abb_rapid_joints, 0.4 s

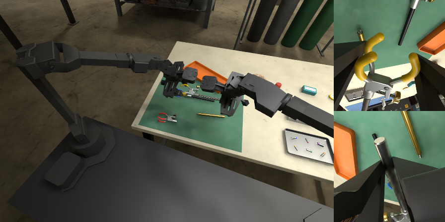R joints 64 24 70 -23 66 -24, 362 -8 155, 48 17 -86, -87 -2 -49, 9. L joints 43 -2 112 5 36 -54, 381 160 131, 38 -42 -83, 91 2 41, 47. Camera -137 29 639, 58 24 -78, 38 -93 0
T_ROB_R: MoveAbsJ [64.4,23.6,69.9,-22.9,65.7,-24.0], vmax, fine, tool0;
T_ROB_R: g_MoveTo 9.2;
T_ROB_L: MoveAbsJ [42.7,-2.0,111.6,4.7,36.4,-54.3], vmax, fine, tool0;
T_ROB_L: g_MoveTo 46.7;

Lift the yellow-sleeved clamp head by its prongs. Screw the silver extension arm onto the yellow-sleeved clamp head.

T_ROB_R: MoveAbsJ [64.4,23.7,69.9,-22.9,65.7,-24.0], vmax, fine, tool0;
T_ROB_R: g_MoveTo 0.0;
T_ROB_L: MoveAbsJ [45.9,-4.0,115.9,-8.2,29.5,-42.3], vmax, fine, tool0;
T_ROB_L: g_MoveTo 36.7;
